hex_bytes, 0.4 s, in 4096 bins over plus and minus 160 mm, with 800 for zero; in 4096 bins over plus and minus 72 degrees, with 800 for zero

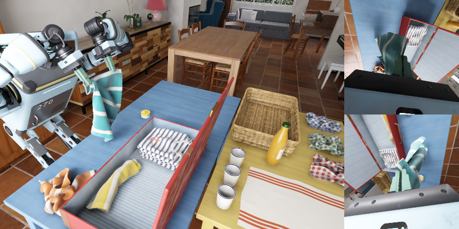R -339 384 827, 51 86 -8, -77 50 40, 4. L -268 383 977, 39 85 -36, 79 -51 -34, 3. Base. Camera 740, 2 54 84, 100 -4 0

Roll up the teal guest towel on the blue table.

822A37A0D6F882E810FD88A95CA9FF90D8257F8FF1800800800
